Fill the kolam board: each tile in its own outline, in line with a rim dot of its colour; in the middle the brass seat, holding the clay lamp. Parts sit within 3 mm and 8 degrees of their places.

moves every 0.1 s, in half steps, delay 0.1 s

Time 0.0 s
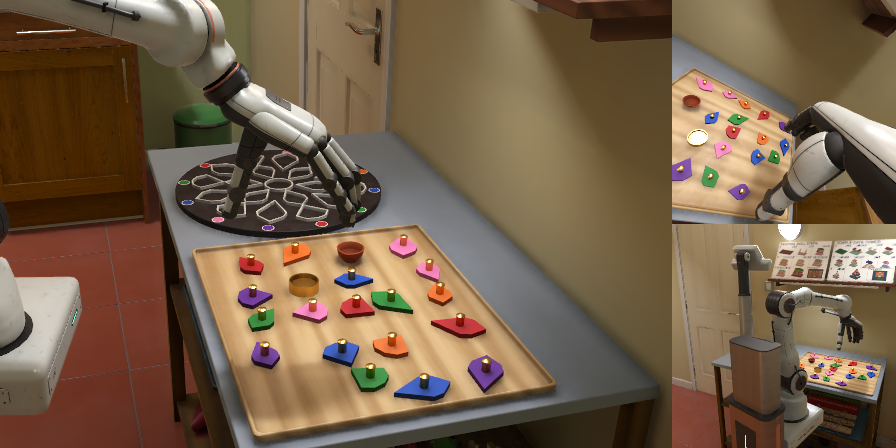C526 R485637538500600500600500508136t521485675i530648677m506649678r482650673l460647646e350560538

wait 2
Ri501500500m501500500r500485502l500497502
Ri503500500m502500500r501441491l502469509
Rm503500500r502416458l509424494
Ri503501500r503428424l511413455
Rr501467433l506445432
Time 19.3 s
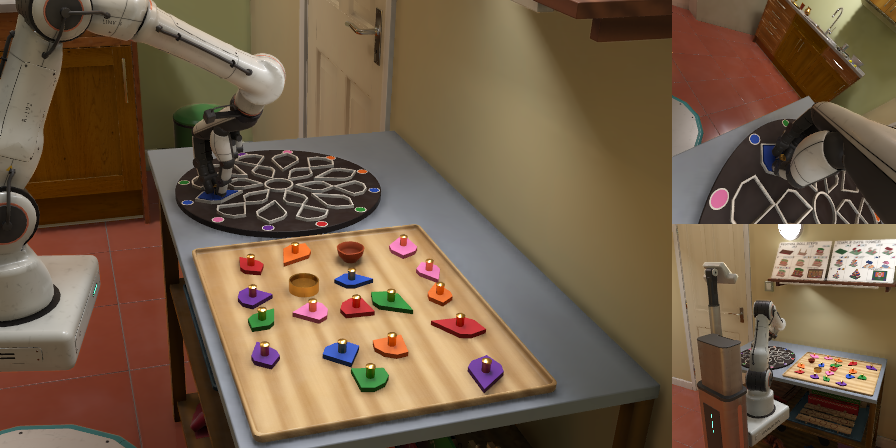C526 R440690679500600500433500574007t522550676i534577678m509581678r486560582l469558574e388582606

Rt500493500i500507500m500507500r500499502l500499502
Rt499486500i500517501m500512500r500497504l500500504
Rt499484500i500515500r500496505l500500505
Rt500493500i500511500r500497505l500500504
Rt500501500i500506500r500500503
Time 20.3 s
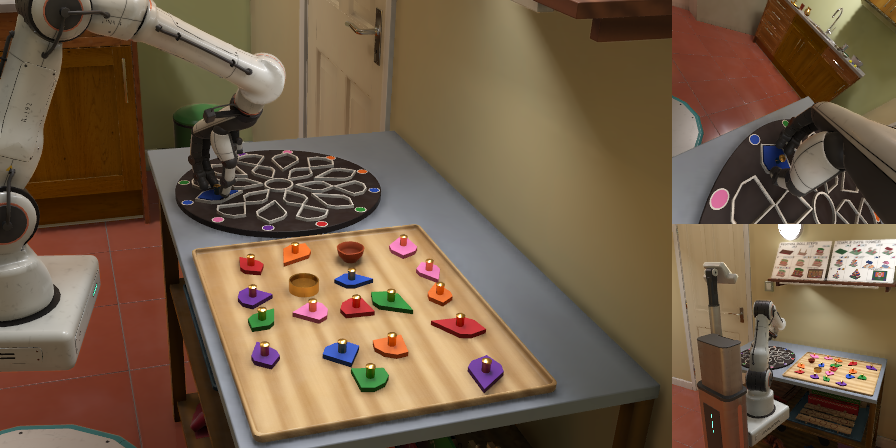C526 R440688679500600500433500574034t521539676i534594678m509594678r486556592l469558582e388581606

R500464494r500501502
R506468477500504500500l500499501
R512478453500512500500l500499501
R518488424499520502500
R526494401499526502500l501499501
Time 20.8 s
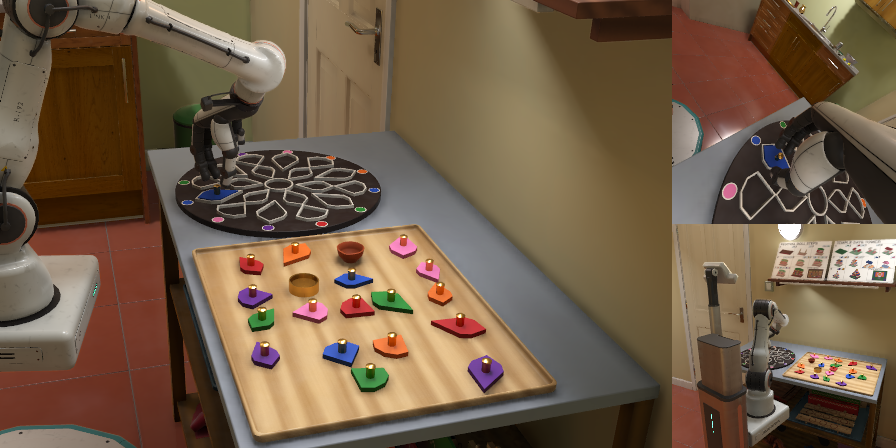C526 R443681669500600500440500580033t521539676i534594678m509594678r486557594l469556584e383579600

R531498388500530500500
R532500380498530499500
R531500382498530499500
R532500380497532501500
R533500378496532501500
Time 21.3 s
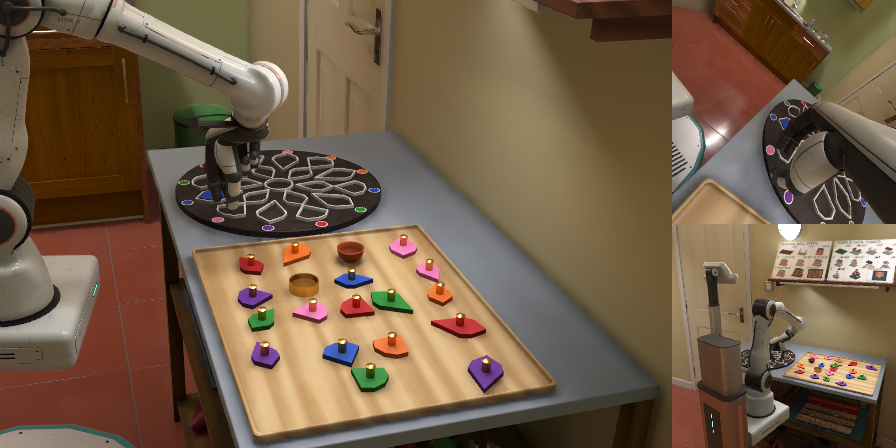C526 R452681638499600502466498594033t521539676i534594678m509594678r486557594l470555584e375576591

R531500382496530499500
R531500382496530499500
R533500378496530501500
R532500380496530501500
R533500382496530501500
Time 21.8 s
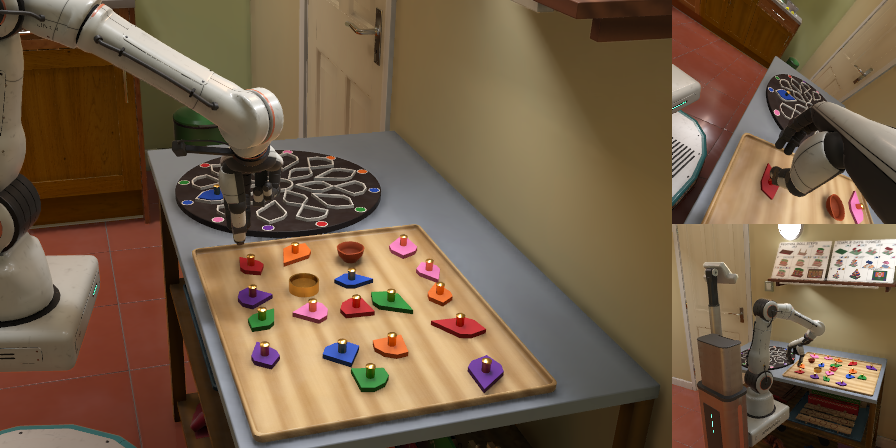C526 R461681605500600502494498600033t521539676i534594678m509594678r486557594l470555584e375576586

R532504384496530501500
R530508392496528499500
R522512414496522499500
R517512440496514499500
R509512469496508499500
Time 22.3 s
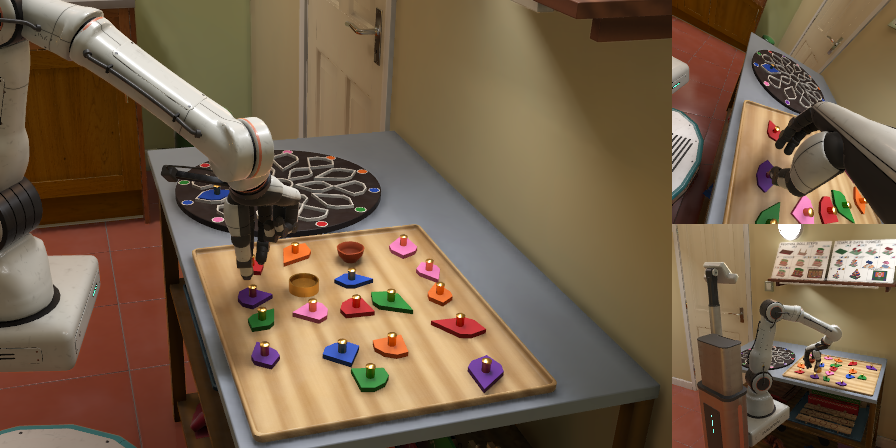C526 R467683580500600502517499599033t521539676i534594678m509594678r486557594l470555584e380578580

R504508489
R501504498
hold
hold
hold
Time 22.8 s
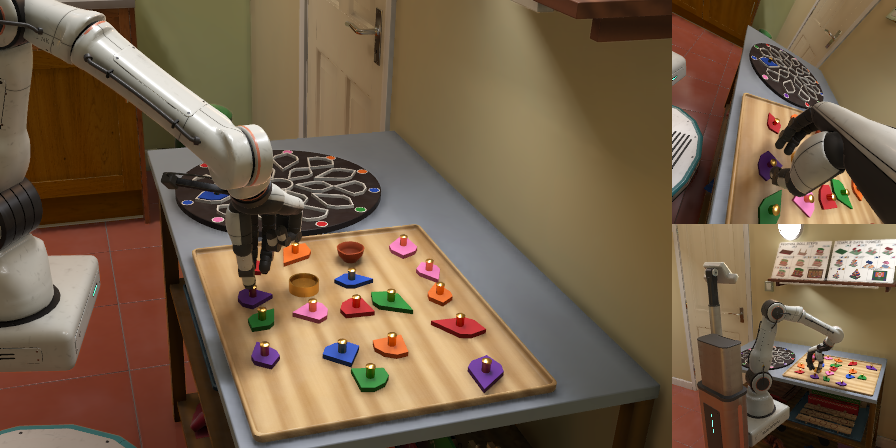C526 R468685579500600500518500598033t521539676i534594678m509594678r486557594l470555584e380578580

hold
hold
R497500501
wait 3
R498506499t500504500i500496500m500495500
R494514498
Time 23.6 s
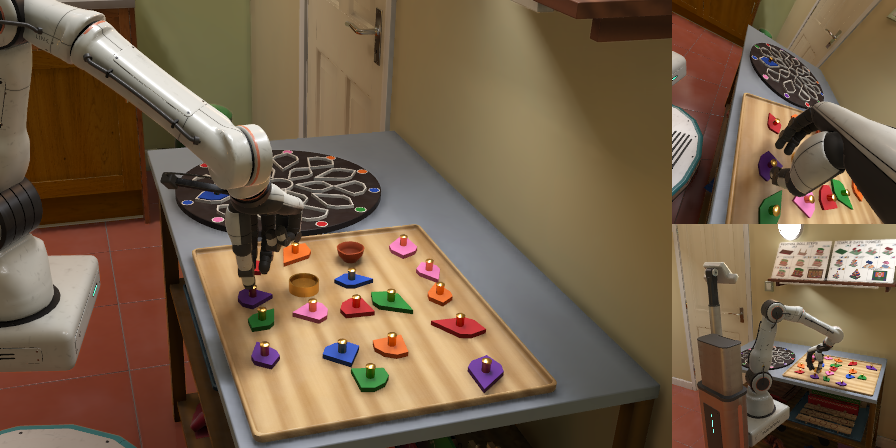C526 R468685579500600500518500598032t521540676i534593678m509593678r486557594l470555584e380578580

R495522496i500495500m500495500
R495526496t500503500i500495500m500495500
R496522499t500503500i500495500m500495500
R498516499i500495500m500495500
Rt500503500i500495500m500495500
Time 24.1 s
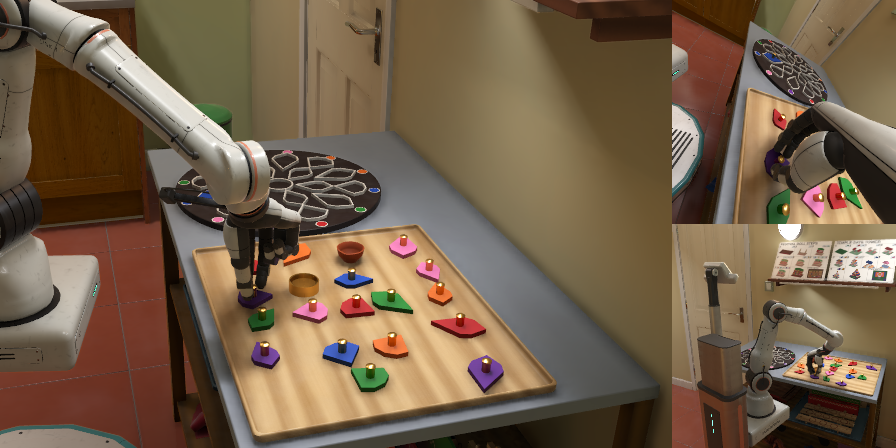C526 R467692578500600500518500598017t521545676i534584678m509583678r486557594l470555584e382578579

Rt500503500i500495500m500495500
Rt500503500i500495500m500495500
R497500501t500503500i500495500m500495500
Rt500504500i500495500m500495500
Rt500499500i500495500m499500500
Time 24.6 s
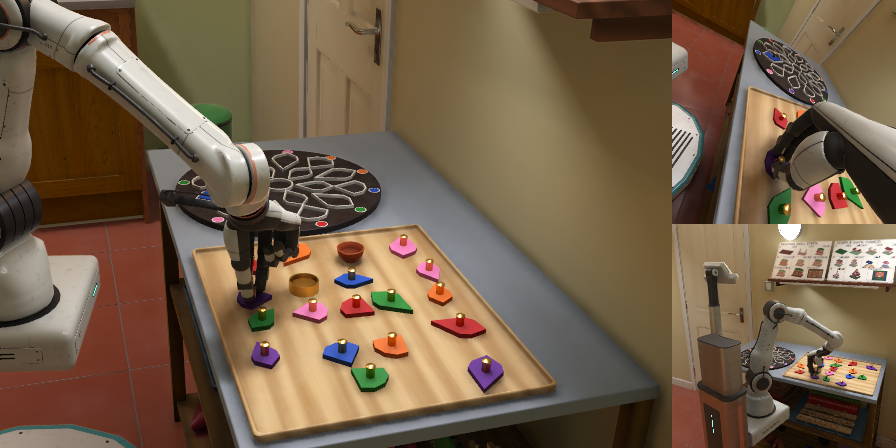C526 R467692578500600500518500598008t522548677i534578678m509578678r486557594l470555584e382578579

Rt500502500i499499500m499498499
Rt500507498i499498499m499496498r500501497l500501498
Rt501512497i499497498m500494497r500500496l501500496
Rt501512496i499496498m500494497r500500496l501501496
R500496500t500507498i499497499m500495498r500500496l501501496
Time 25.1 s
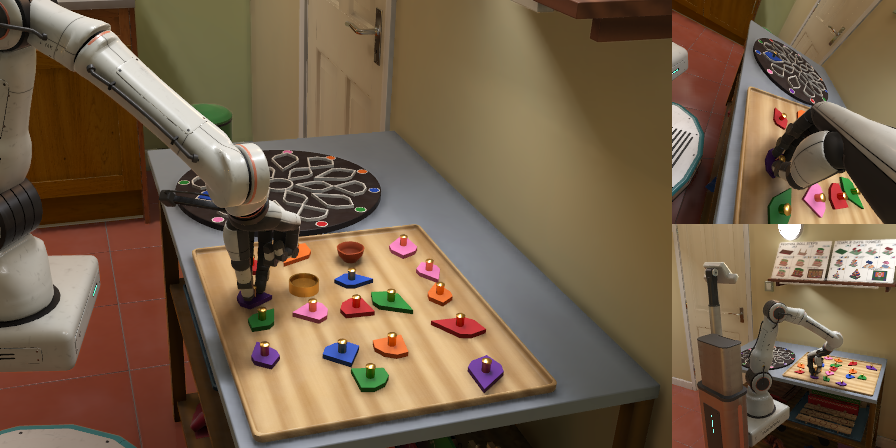C526 R467692578500600500518500598004t522551676i533575677m509577678r486557590l470556581e382578579

R500486500t499505499r500500496l501501496
R500472500i500498499r500500496
R499458504t499505499r500501496l500501497
R496448511499502502500i500499500m500496499r499501496l500501497
R496452537499510502500
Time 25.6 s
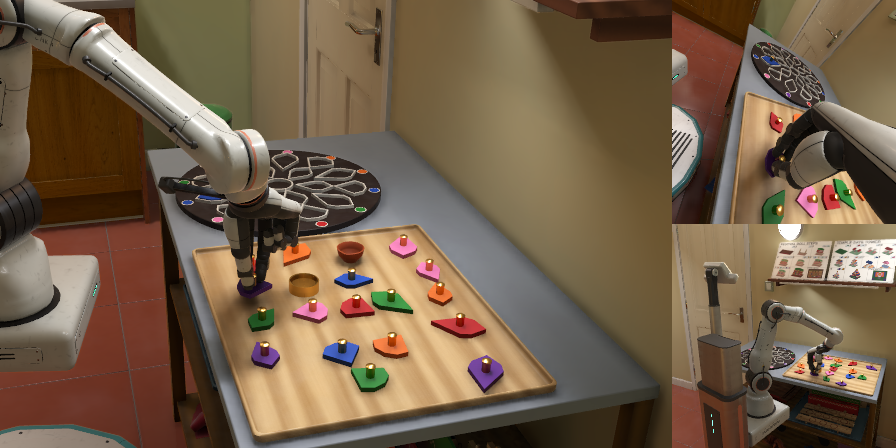C526 R467684580500600500519500598005t522550677i533575677m509577678r486558584l470558576e378577581

R494464564500516500500t499506498m500496498r499501497l500501498
R490482594500522500500t499508498i499497499m500494497r500502498l500501498
R488492617502528501500r500502498
R488498625503530499500r500502498
R486498629501532496500i500498499
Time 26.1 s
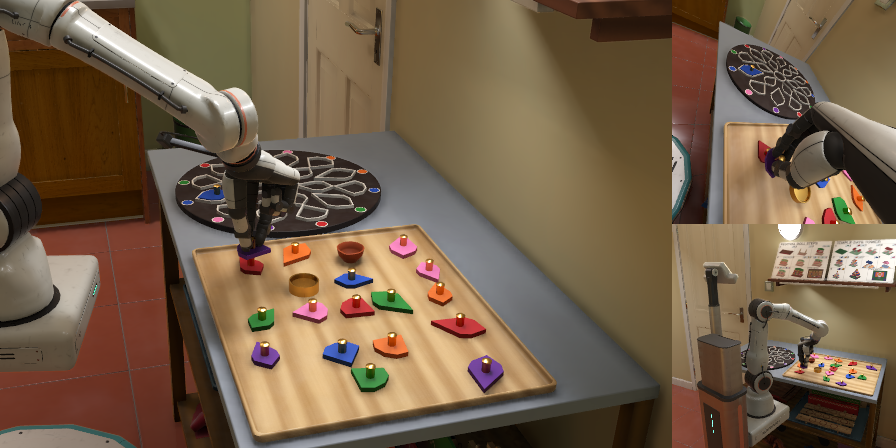C526 R465679606498600499540501592004t522550677i533574678m509576678r486560581l469559573e363575588

R485498626501532496500r499502498
R486498624503532497500
R487498621505530498500
R489498610503526497500
R489498602503524497500
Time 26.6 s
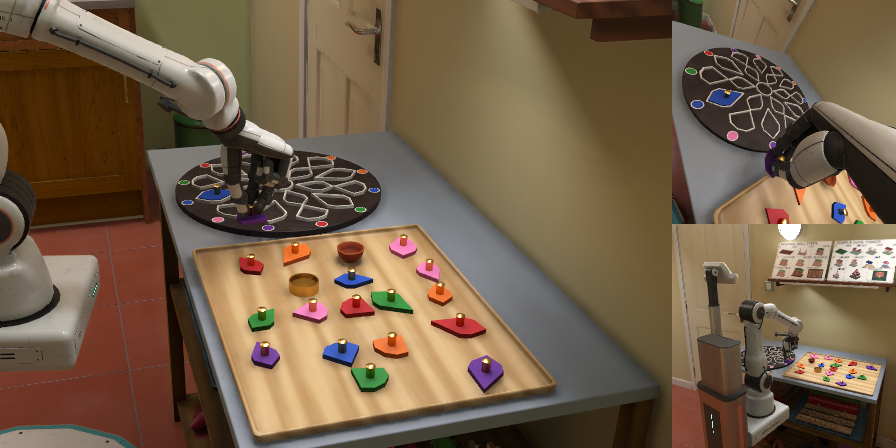C526 R462679639499600498564502576004t522550677i534574677m510577678r485561580l469559573e353575586

R492498588503522497500
R492498582503522499500
R492498582503520499500
R492498582503520497500
R492498576503518497500
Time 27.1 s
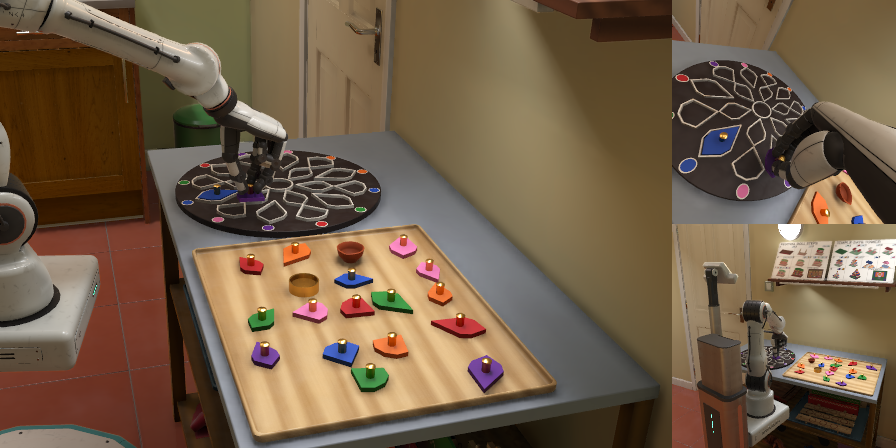C526 R460679662499600499579501562004t522550677i534574677m510577678r485561580l469559573e357575586

R492498578503518499500
R493498580502520501500
R492498584503522499500
R490498588503522499500
R489498604500526500500
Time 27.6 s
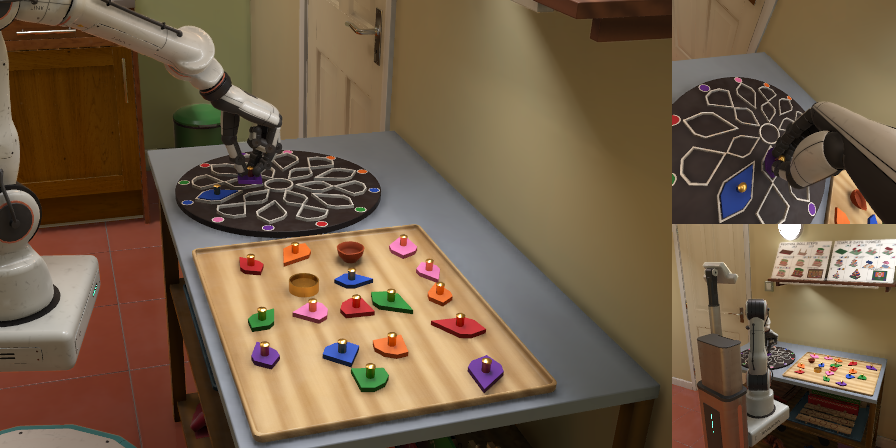C526 R458679685500600500589501546004t522550677i534574677m510577678r485561580l469559573e366576594

R490500619500530500500
R489500628503532499500
R488500625503530499500
R489504621503530499500
R489514610500528500500
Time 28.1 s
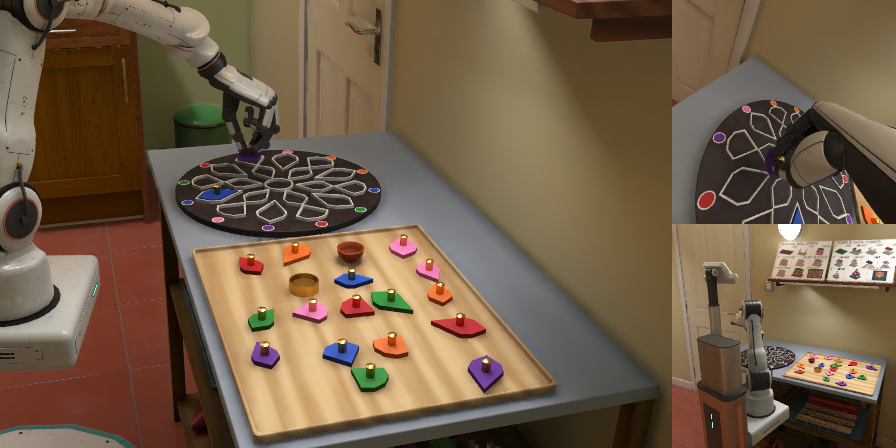C526 R455679718500600500598501518004t522550677i534574677m510576678r485561580l469559573e377583620

R491522586500520500500
R494522553503512499500
R498516523
R498512506503502499500
hold
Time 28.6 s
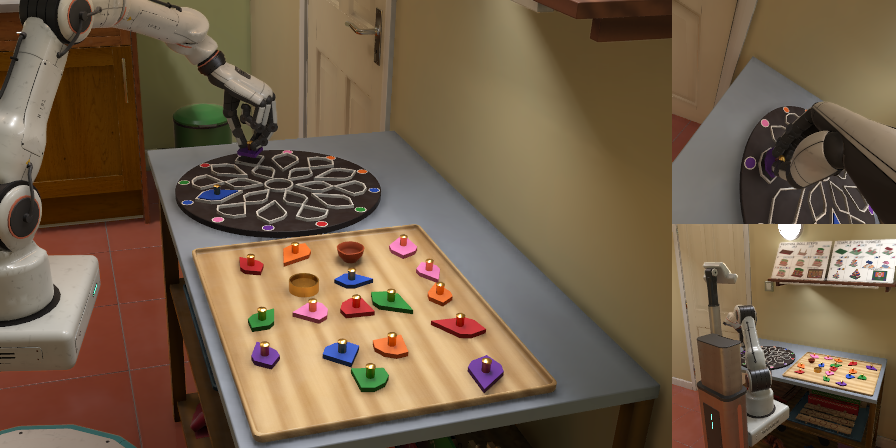C526 R454685732500600500600500506004t522550677i534574677m510577678r485561580l469559573e381591634

hold
R500496500
Ri500499500l500500499
hold
hold
hold
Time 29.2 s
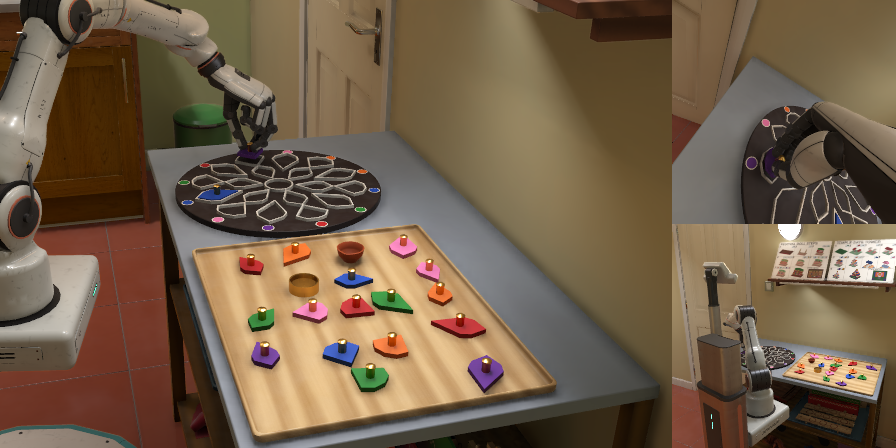C526 R454685732500600500600500507004t522550677i534574678m510577678r485561579l468559572e381591634

R499496496
hold
hold
hold
R499500497500492500500
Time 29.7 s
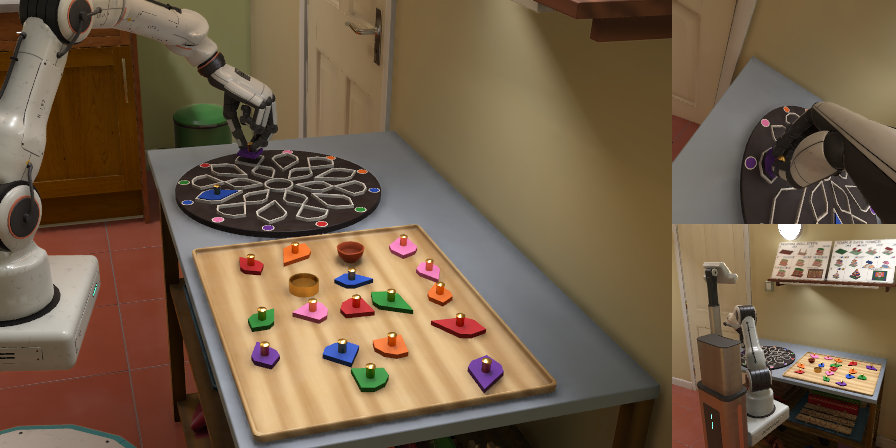C526 R454685732500600500600500507004t522550677i534574678m510577678r485561579l468559572e381591634

R499502497500486500500
R498506495500488500500
R497508497500490500500
R499510497
R501512498
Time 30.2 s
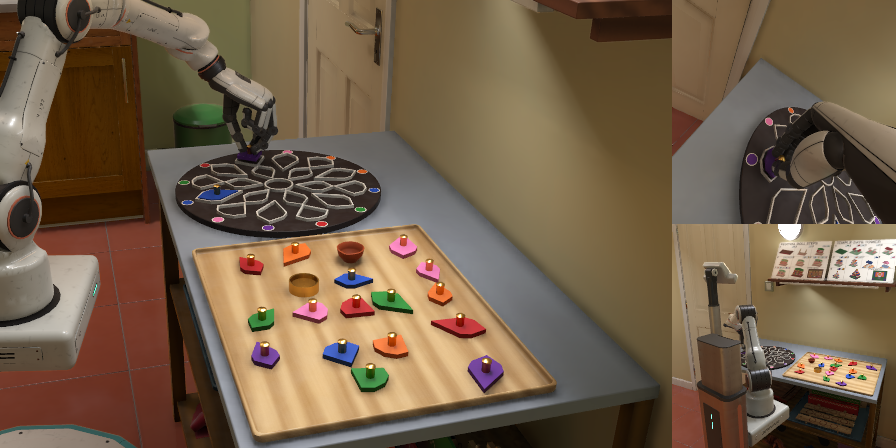C526 R453687732500600499599500516004t522550677i534574678m510577678r485561579l468559572e381590632

R501512498
R499508497
R499502497
hold
hold
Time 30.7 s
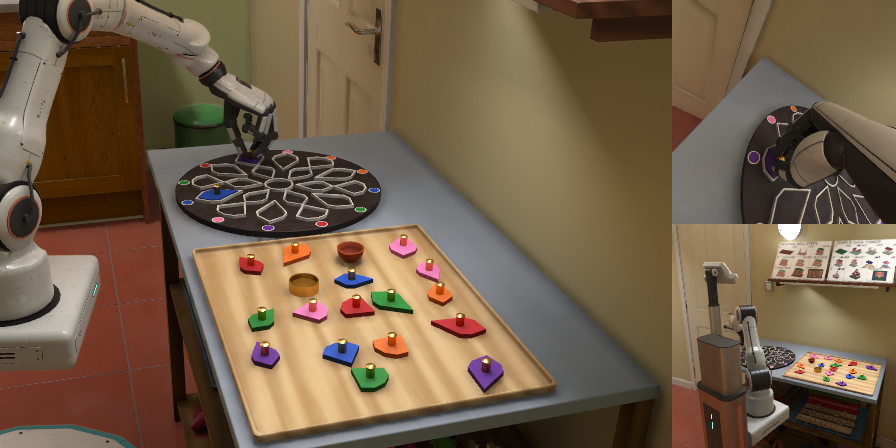C526 R454690732500600500599500516005t522549677i534575678m509577679r485561579l468559572e381590633

Rt499506498m499496498
Rt500502500i500499500m500498500
Rt500499500i500501500m500501500
Rt500498500i500502500
Rt500498500i500502500m500502500
Rt500498500i500503500m500503500
Rt500495500i500507500m500508500r500499502l500499502
Rt500490500i500515501m500515500
Rt499489500i500515500m500514499r500497508l501499506
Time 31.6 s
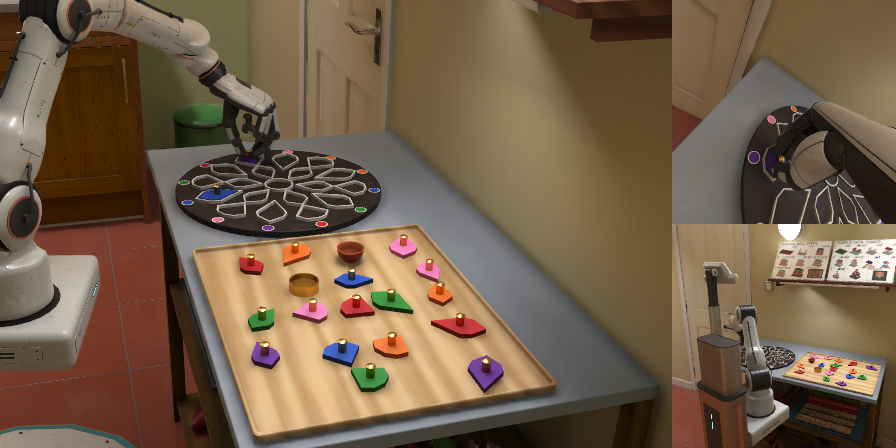C526 R454690732500600500599500516020t522543677i534583678m509586678r485560581l468558573e381590633

Rt499493500m500508500r500498505l502496506
Rt500499500r500498509l502498508
Rt500502500r500499507
Rr500499506l500501504
R498490499r500500503l500500503
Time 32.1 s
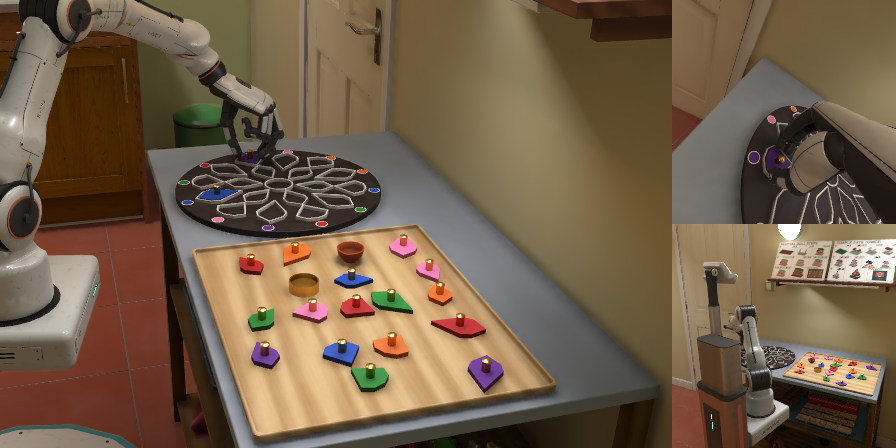C526 R454690732500600500599500516034t521539677i534594678m509594678r486557593l469556583e381590633

R499480497
R499470497r500500501
R503466492
R511470476500504500500l501500500
R522478457500506500500
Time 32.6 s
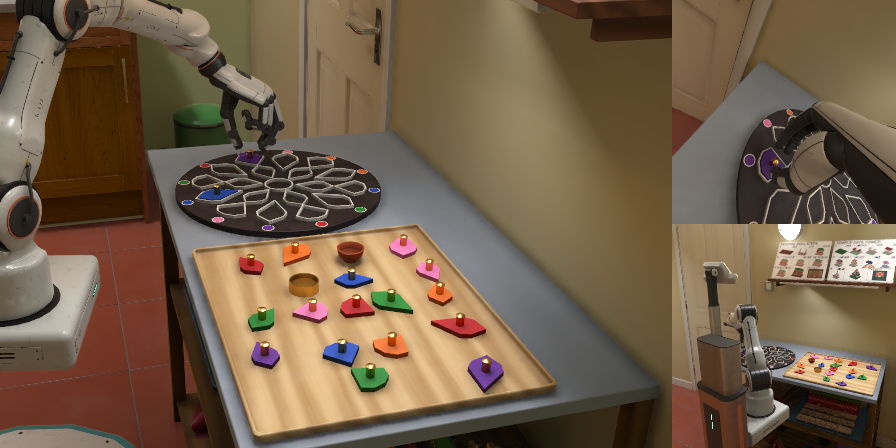C526 R455683730500600500599500515034t521539677i534594678m509594678r486557594l469555585e380588630

R536486428502510501500
R547494402502512501500
R554498390500514500500
R556498388498516499500
R557498387498516499500
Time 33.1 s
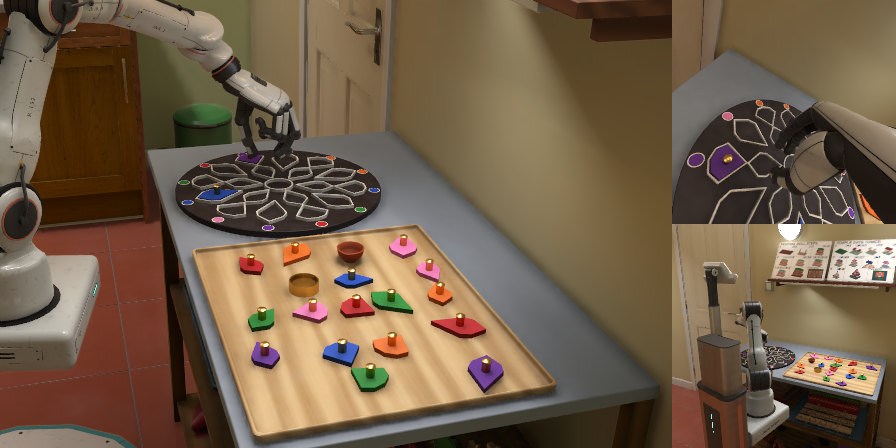C526 R467681705500600501600500504034t521539677i534594678m509594678r486557594l470555584e380582617

R557498387498514499500
R557498387498516499500
R557498387498516499500
R558500385498516499500
R556498388498516499500
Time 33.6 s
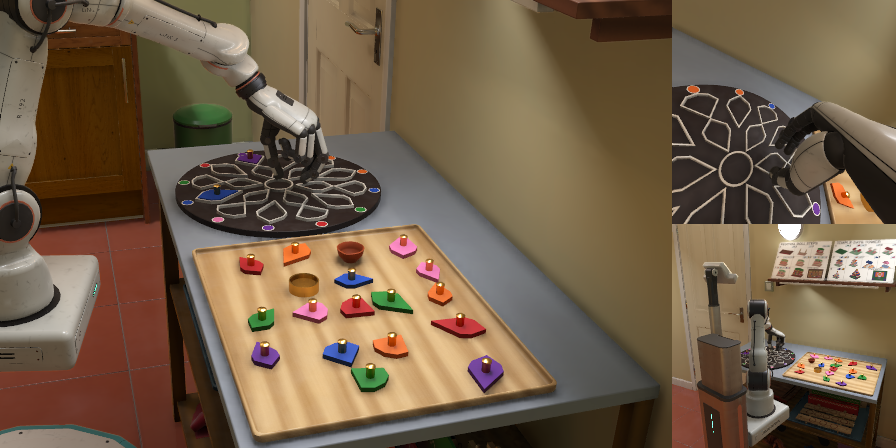C526 R483681674499600501599501490034t521539677i534594678m509594678r486557594l470555584e380579606

R554498388498516499500
R556498388499514497500
R556500388497514497500
R556498390496516499500
R554498388498516499500
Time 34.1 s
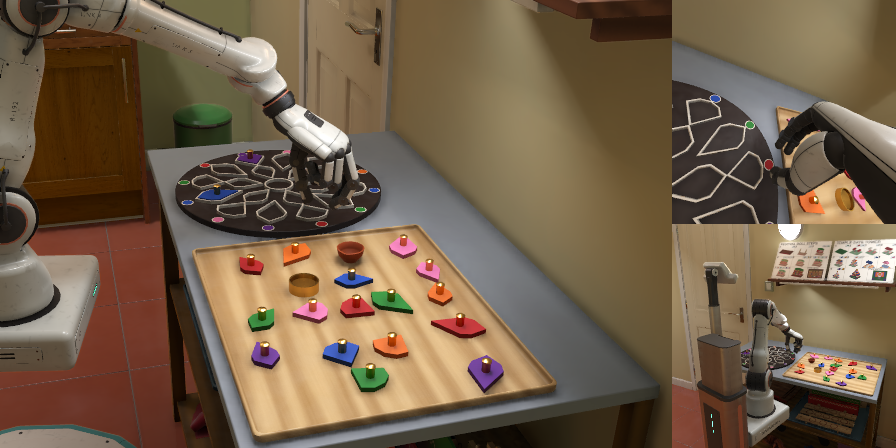C526 R499682644499600501597501476034t521539677i534594678m509594678r486557594l470555584e382579600

R556498388498516499500
R556498388499516497500
R557498387499516497500
R556498388497514497500
R556498388496514499500
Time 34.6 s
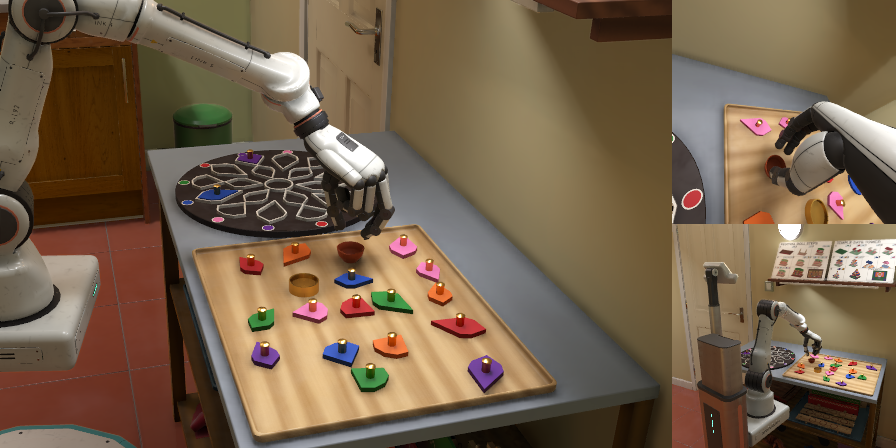C526 R516682610499600501592501461034t521539677i534594678m509594678r486557594l470555584e389580596

R557496387498516499500
R556498390499516497500
R556498390497516497500
R557498387497516497500
R556498390499514497500
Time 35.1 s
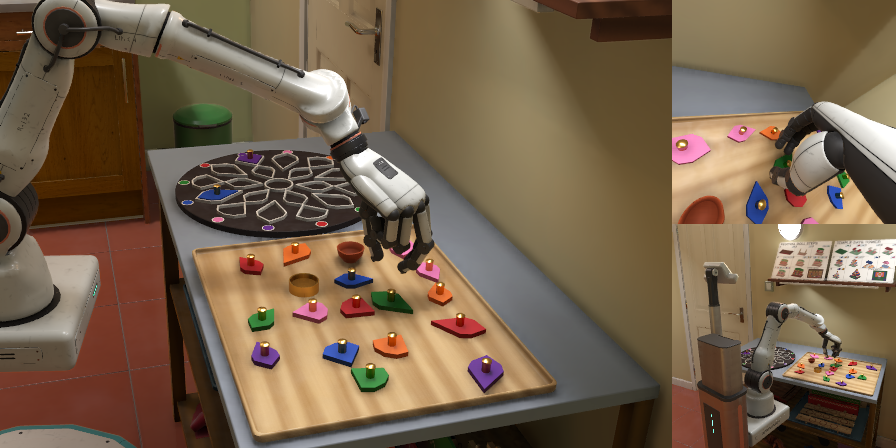C526 R530682583499600501586501449034t521539677i534594678m509594678r486557594l470555584e401585590

R556498388498514499500
R556498388498516499500
R558498389497516497500
R558498389497516497500
R556500388499516497500
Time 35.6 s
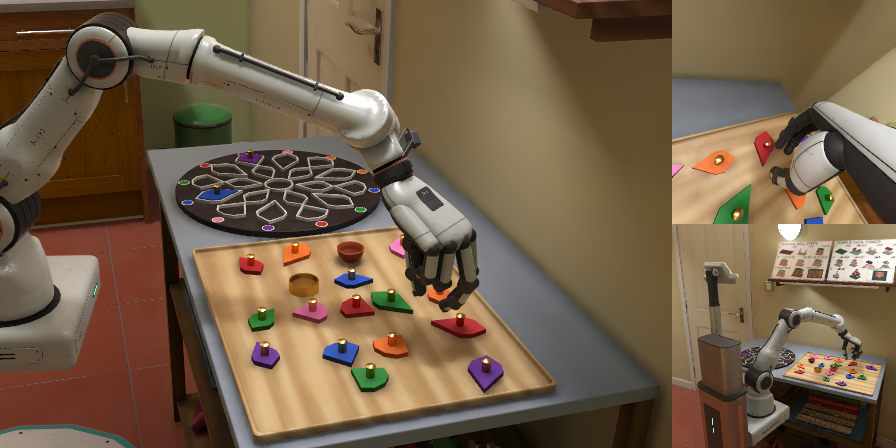C526 R546682553499600501578502437034t521539677i534594678m509594678r486557594l470555584e417596581

R556502390499514497500
R552506400497514497500
R540510423497510497500
R529512447499508497500
R516508474
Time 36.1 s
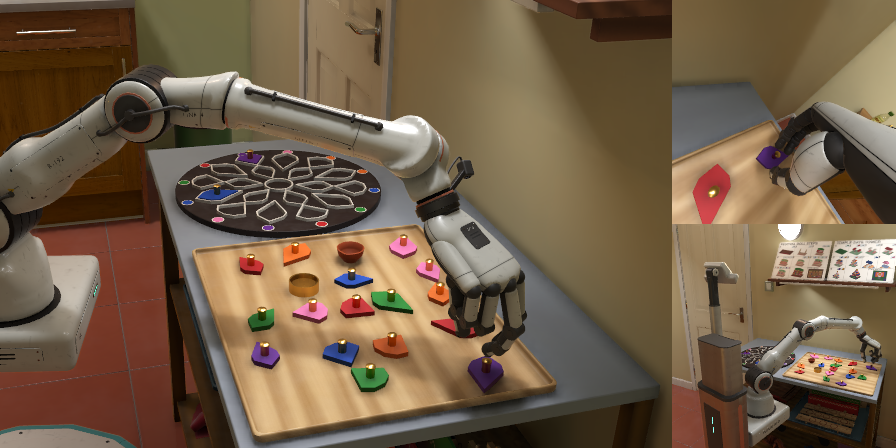C526 R558684528499600501570502429034t521539677i534594678m509594678r486557594l470555584e431613571

R505506493
R501502503
hold
R499498502498500499500
hold
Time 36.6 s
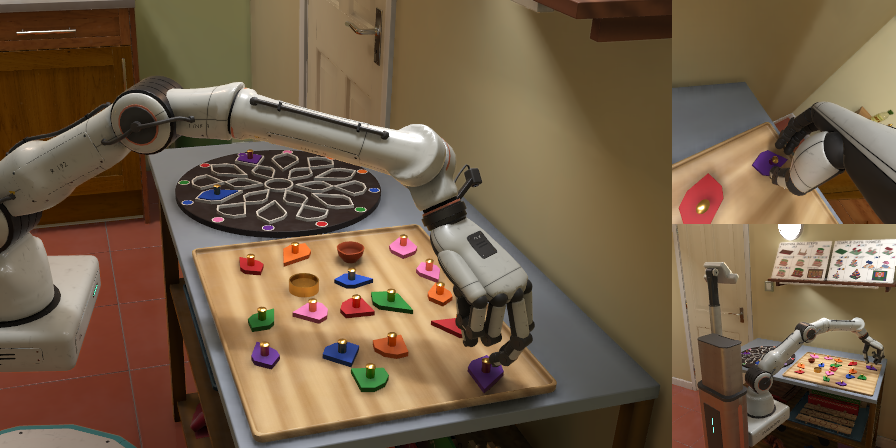C526 R559685527500600500570501429034t521539677i534594678m509594678r486557594l470555584e431614571

hold
hold
hold
R497498501
R497498503
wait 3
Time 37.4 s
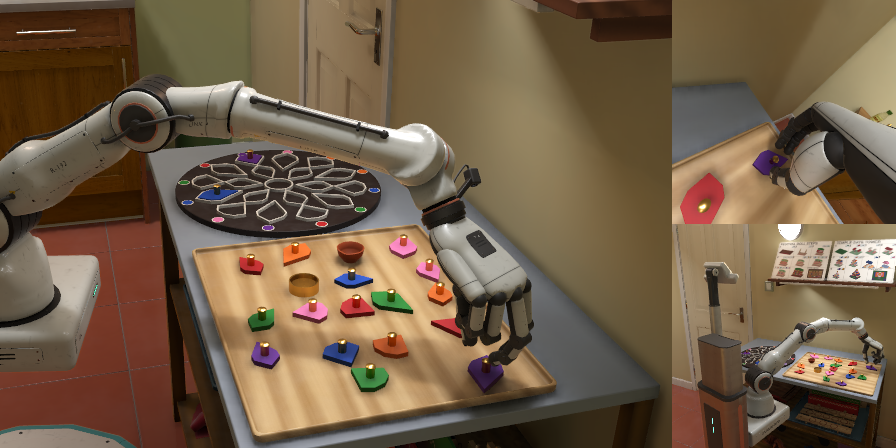C526 R559685528500600500570500429034t521539677i534594678m509594678r486557594l470555584e431613571

R501504503t500505500i500496500m500494499
R503512503
R503522503t500505500i500496500m500494500
R502524501t500505500i500496500m500495500
R500520500t500504500i500496500m500495500
R498512499t500505500i500496500m500495500
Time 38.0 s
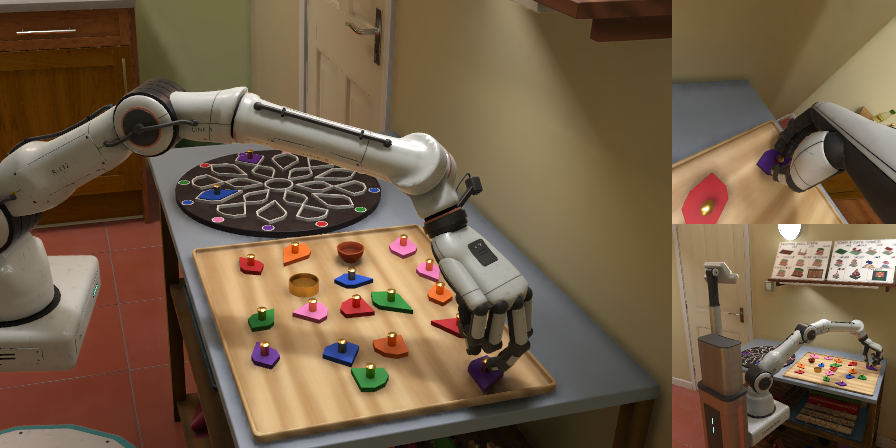C526 R560691528500600500570500429018t522546677i534587678m509585678r486557594l470555584e433616571

R497506501t500505500i500495500m500495500
Rt500505500i500495500m500495500
Rt500505500i500495500m500495500
R498498499t499500500i500495500m499500500
Ri500495500
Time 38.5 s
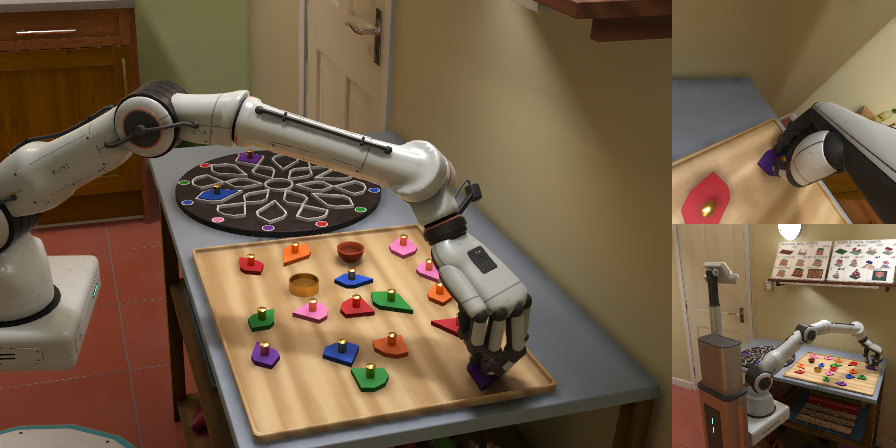C526 R560692528500600500570500429008t522551677i534581678m510580679r486557594l470555584e433616571

Ri500495500
Ri499495500
Rt500505499i499499500m500498499
Rt501510497i499499498m500495498r500500497l500501497
Rt501514496i499497498m500493497r500500496l501500496
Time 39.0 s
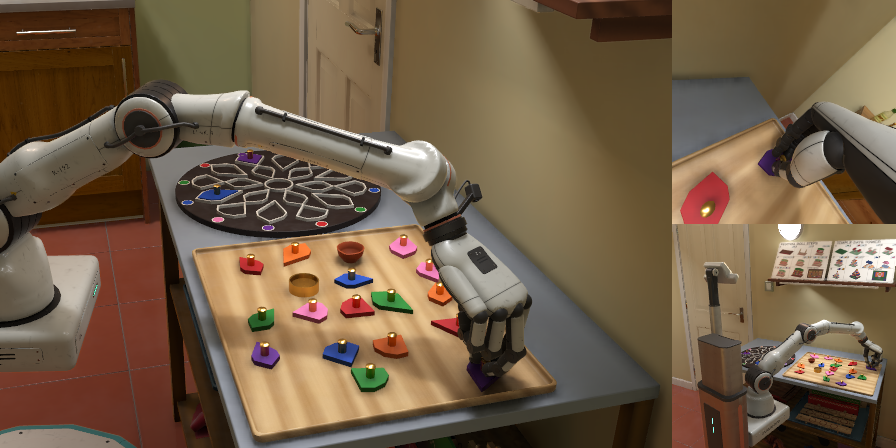C526 R560692528500600500570500429005t521551677i533575678m509581678r486557594l470555584e433616571

Ri499496498r500500496l501501496
Rr500500496l501501496
Rm500493497r500500496
Rr500501496l501501497
Rr500501496l500501497
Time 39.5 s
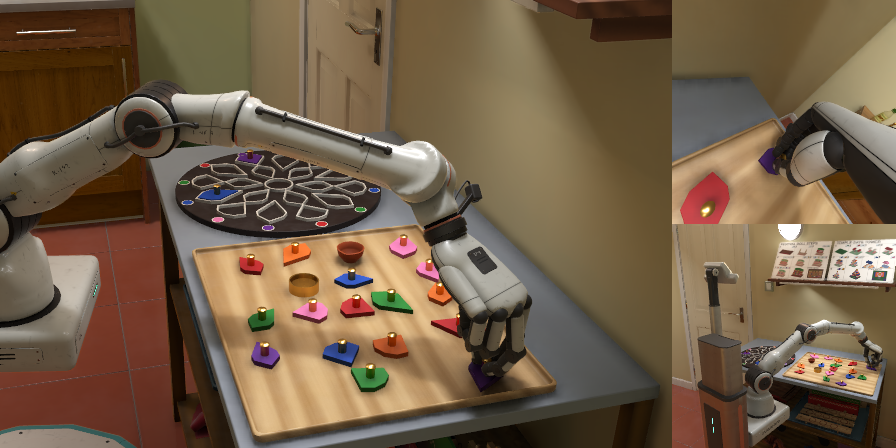C526 R560692528500600500570500429002t522554676i533575677m509581678r486557587l470557578e433616571

R497496501
R497486501t500508497i500498499m499494497r500501496l500501497
R497472501t499507498i500499500m499494498r500501496l500501497
R497454503m500495498l500501497
R493446508500496500500t499506498m500494498r499502498
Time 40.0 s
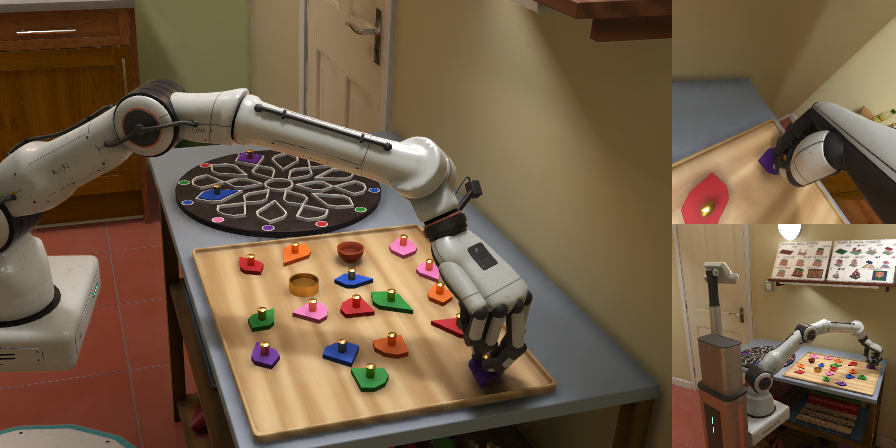C526 R560688528500600500570500429003t522554676i533575677m509581678r486559581l469559574e432614571

R483452524500484500500
R471466541500470500500r499502499
R458480559500458500500i499499499
R449492573500448500500
R444498580500444500500m500495498r500501499
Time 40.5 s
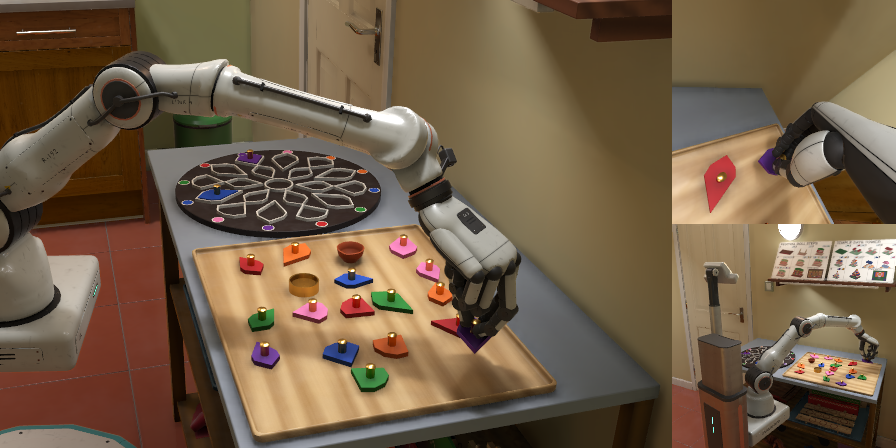C526 R553679539500600499586500449003t522553676i533575677m509580678r485560580l469559572e420599574

R444498580502444501500
R444498580504442501500
R444500580504442501500t499506498i501500500
R444498582504442499500
R444498582504442501500
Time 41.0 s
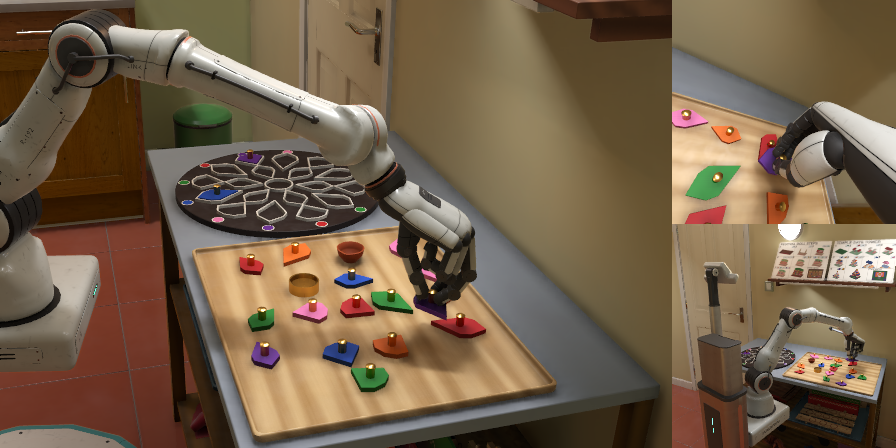C526 R538680561500600498600500501003t522553676i533575677m509581678r486561579l469559572e406588578

R444498580504442501500
R444500582504442501500
R444498582504442501500
R443498584503440503500
R446498581503442503500
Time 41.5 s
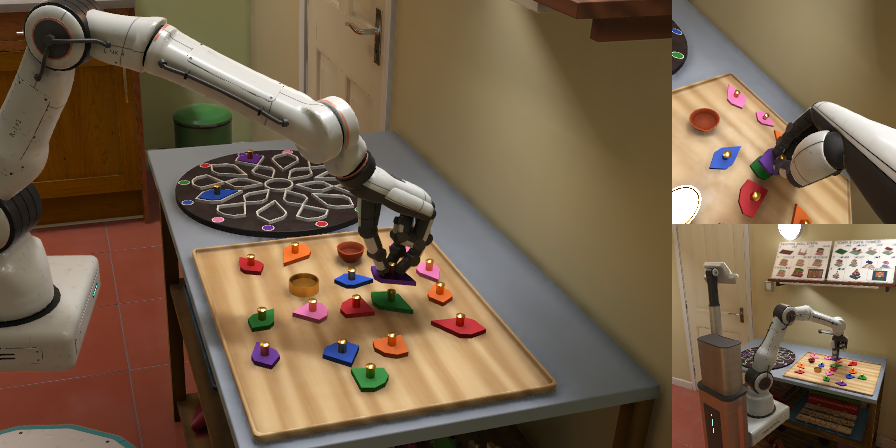C526 R523679582501600498585500553003t522553676i534575677m509581678r486561579l469559572e399585581

R444500582503442503500
R444500582503442503500
R444500582503442503500
R444500582503442503500
R444498582503442503500
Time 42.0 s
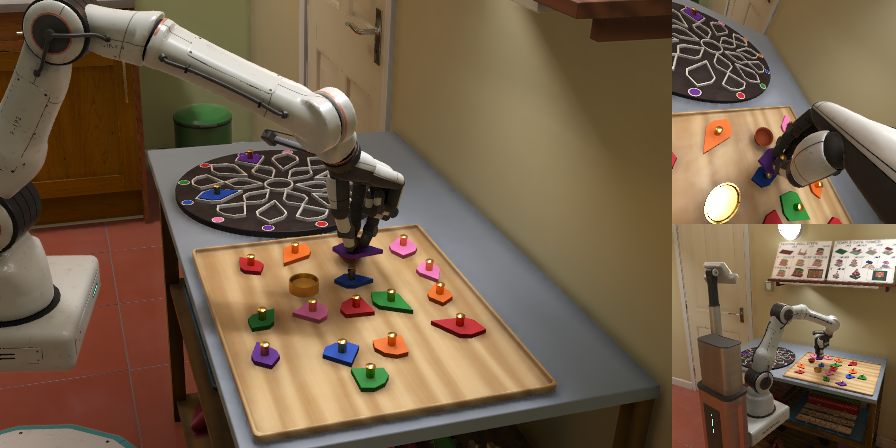C526 R507680607502600499540501592003t522553676i534575677m509581678r486561579l469559572e399584584

R444498582502442505500
R444500582501442504500
R444500580501442504500m499494497
R444498582503442503500
R445500583503442503500
